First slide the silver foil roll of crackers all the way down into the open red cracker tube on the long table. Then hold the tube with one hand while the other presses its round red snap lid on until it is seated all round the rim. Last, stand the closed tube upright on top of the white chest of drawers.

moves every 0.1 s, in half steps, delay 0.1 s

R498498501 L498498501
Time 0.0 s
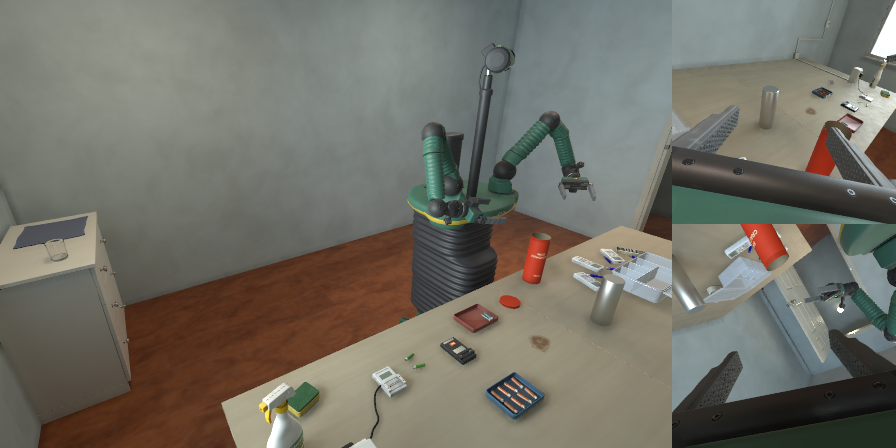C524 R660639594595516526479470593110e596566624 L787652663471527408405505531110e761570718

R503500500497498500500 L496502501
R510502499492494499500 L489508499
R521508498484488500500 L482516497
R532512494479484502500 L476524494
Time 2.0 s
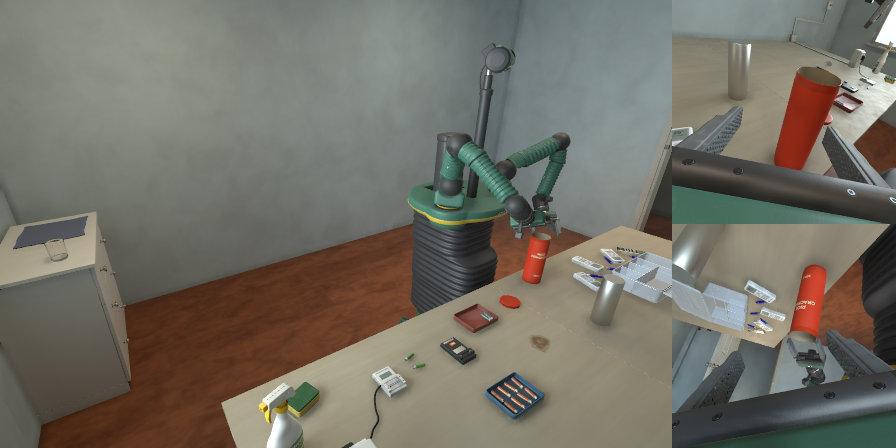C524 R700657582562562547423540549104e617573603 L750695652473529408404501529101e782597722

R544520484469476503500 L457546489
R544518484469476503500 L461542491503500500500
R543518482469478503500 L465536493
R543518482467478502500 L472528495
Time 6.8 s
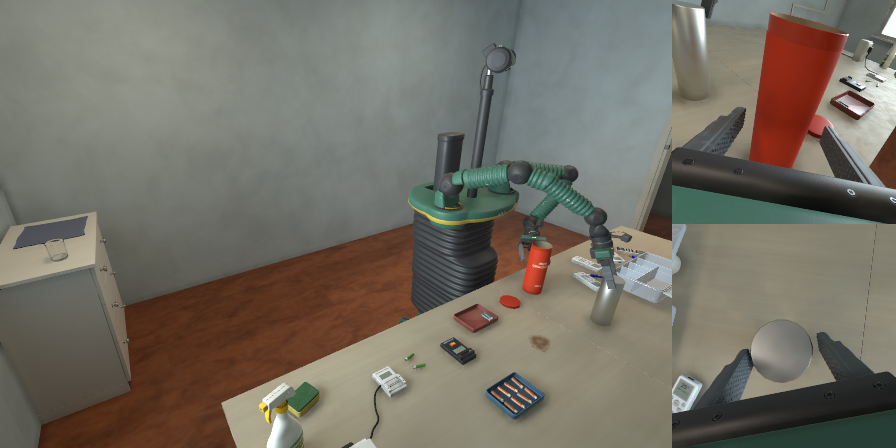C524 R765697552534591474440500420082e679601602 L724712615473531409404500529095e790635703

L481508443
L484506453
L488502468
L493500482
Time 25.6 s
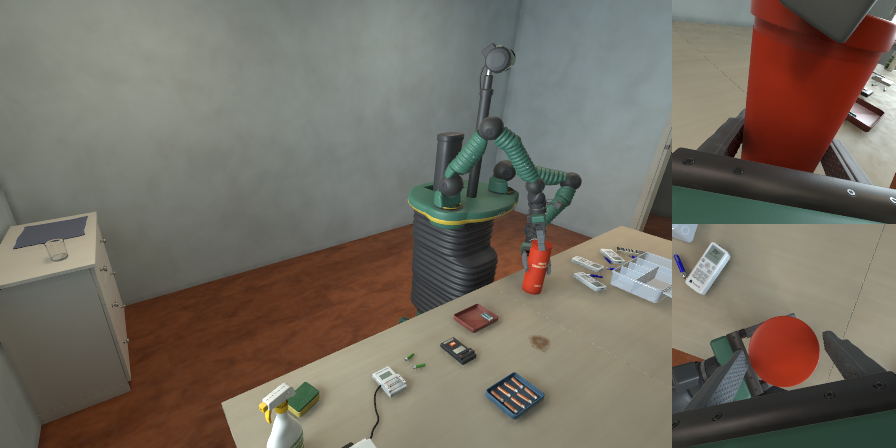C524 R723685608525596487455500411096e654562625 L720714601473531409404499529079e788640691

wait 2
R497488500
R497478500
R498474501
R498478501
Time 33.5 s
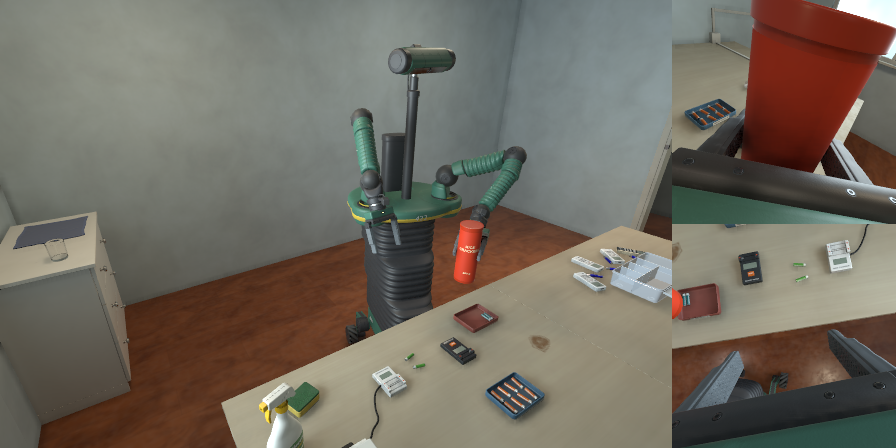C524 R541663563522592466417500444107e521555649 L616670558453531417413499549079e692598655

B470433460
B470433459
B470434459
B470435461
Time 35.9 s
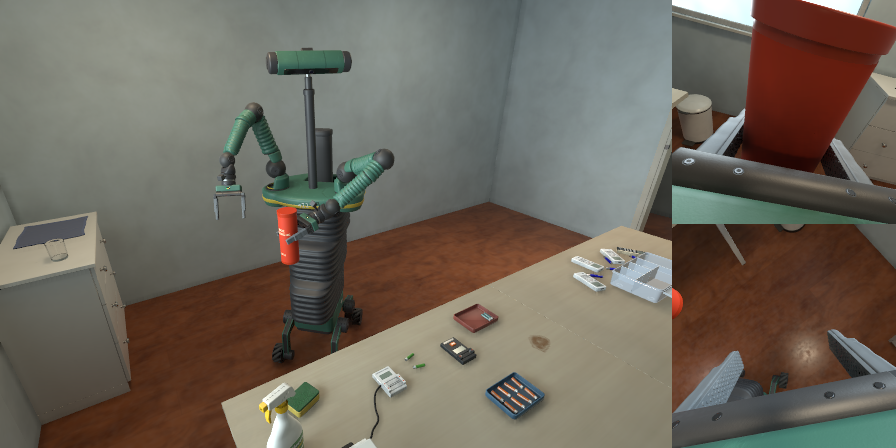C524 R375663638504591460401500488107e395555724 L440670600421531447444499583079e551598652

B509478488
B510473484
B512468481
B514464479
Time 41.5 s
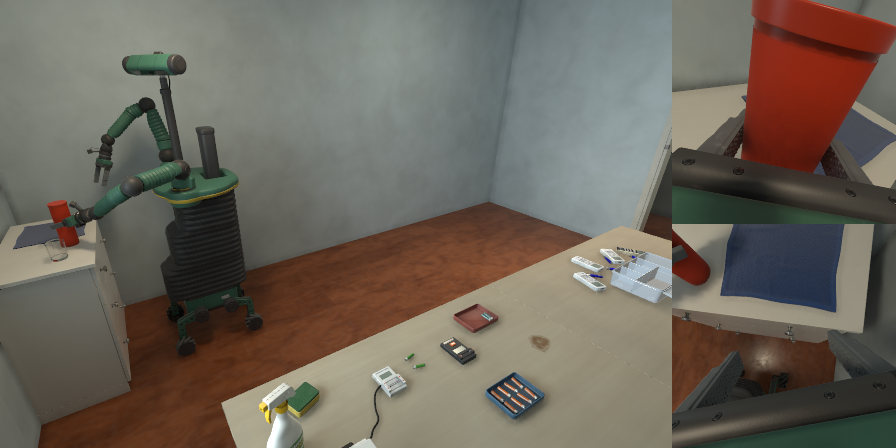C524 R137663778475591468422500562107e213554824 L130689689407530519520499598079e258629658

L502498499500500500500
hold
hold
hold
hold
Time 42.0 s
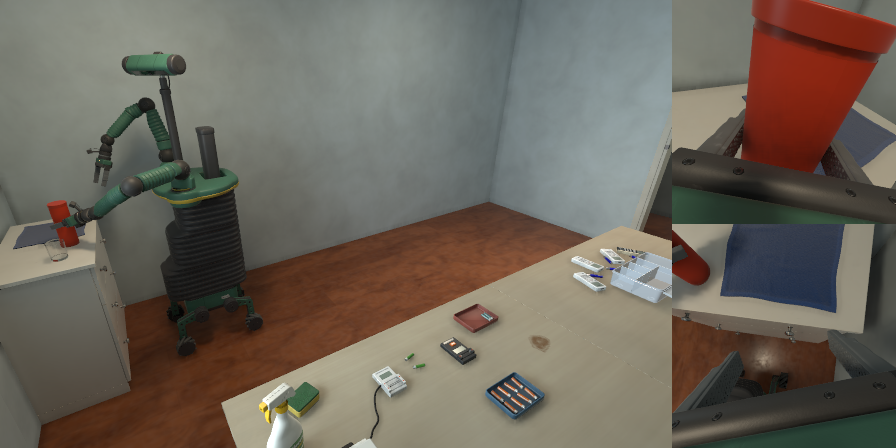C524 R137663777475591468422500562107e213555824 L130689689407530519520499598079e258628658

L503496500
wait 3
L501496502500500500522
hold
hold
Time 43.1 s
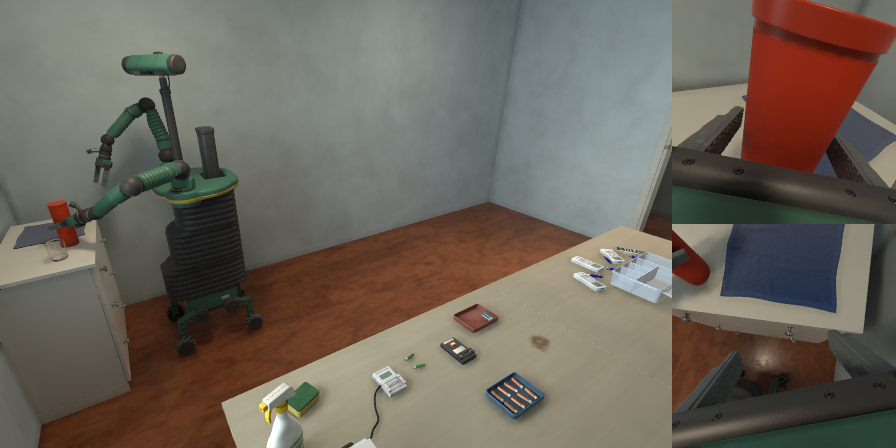C524 R137663777475591468422500562107e213554823 L130689689407530519520499598101e259628658

L559494489
L578486487500500500504
L589476485
L594470484500502500505e602488487
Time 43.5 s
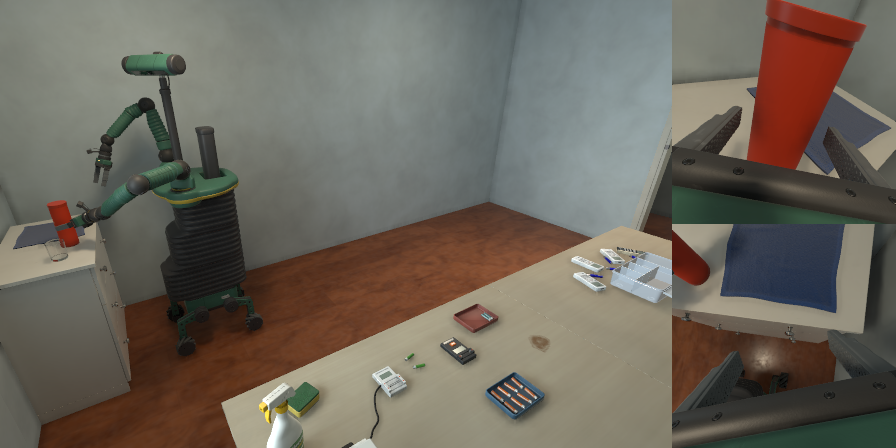C524 R137663777475591468422500562107e213554824 L143688686407531518519499598105e268625656

L586470484e599494493
L572470486e588502499
L550476491e567504501
L533484496e544506502
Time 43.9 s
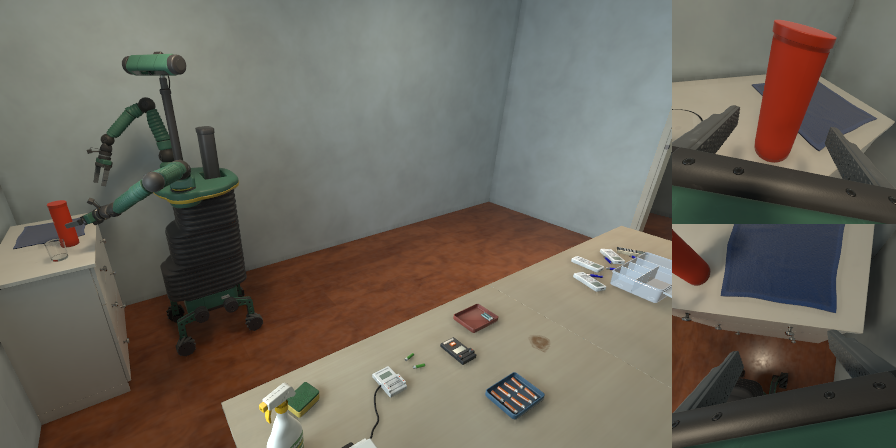C524 R137663777475591468422500562107e213555824 L160683682407531519519499598109e287622654

L516490500e520506502
L505496503e506506500
Le500506500
hold
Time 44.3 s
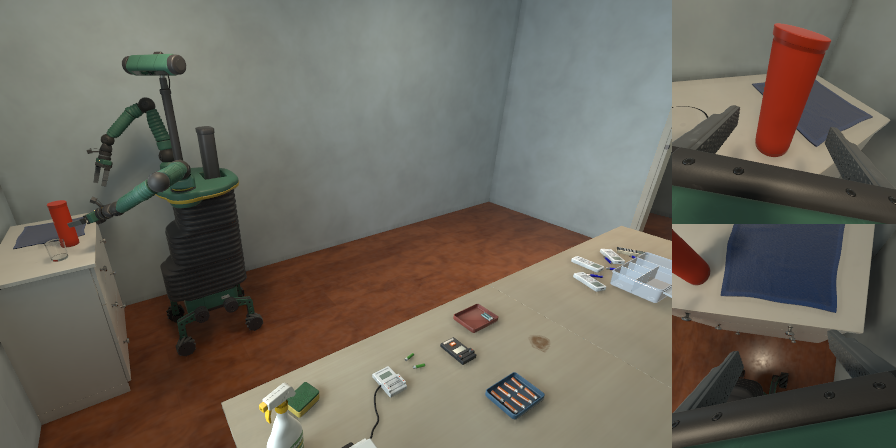C524 R137663777475591468422500562107e213555824 L163682682407531519520498598109e293622655

hold
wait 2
L500496503
hold
hold
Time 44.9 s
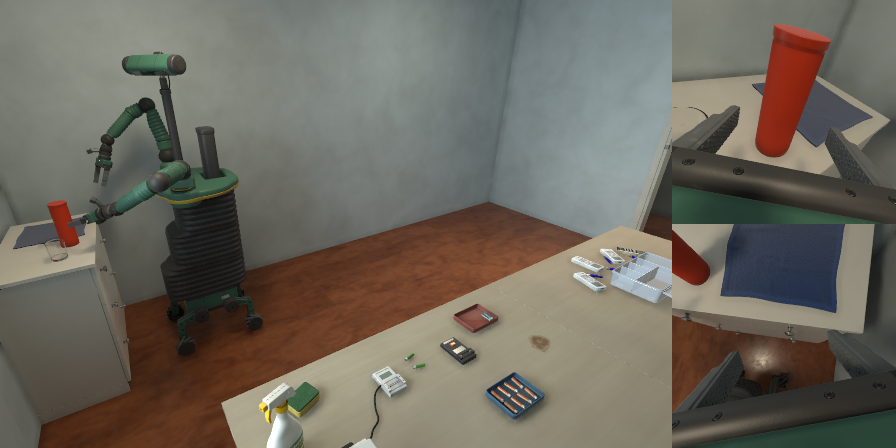C524 R137663777475591468422500562107e213555823 L163682682407531519520498598109e293623655

L501496502
hold
hold
hold
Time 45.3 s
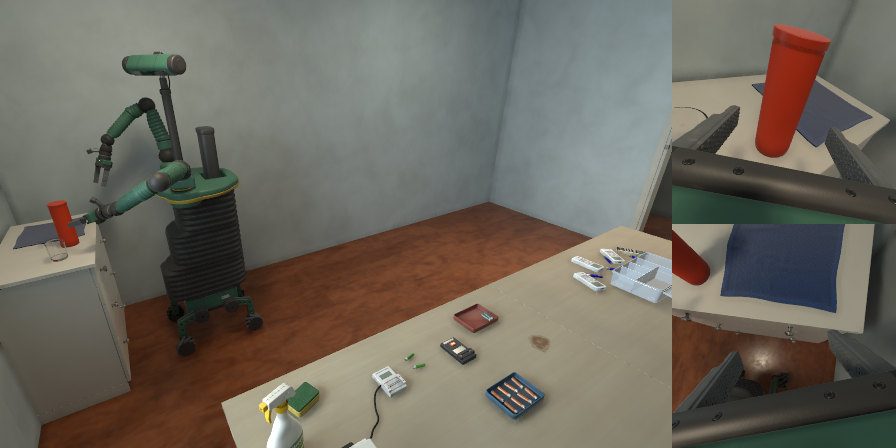C524 R137663777475591468422500562107e213555824 L163682682407531519520498598109e293622655

hold
hold
hold
hold
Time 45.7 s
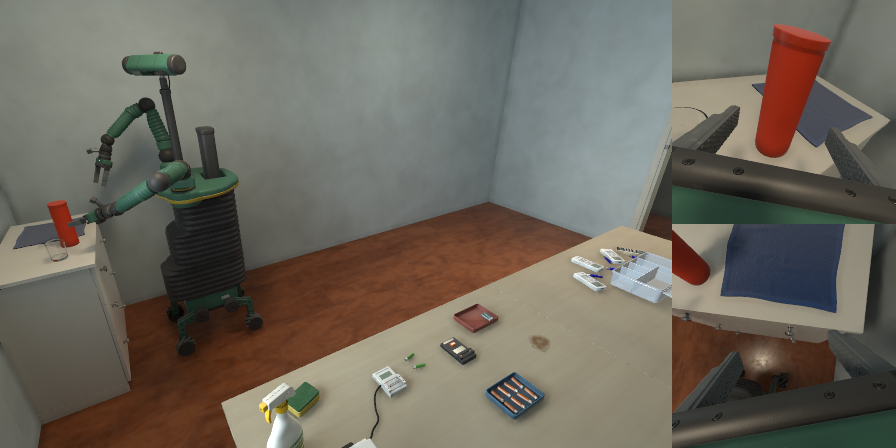C524 R137663777475591468422500562107e213555824 L163682682407531519520499598109e293622655

done
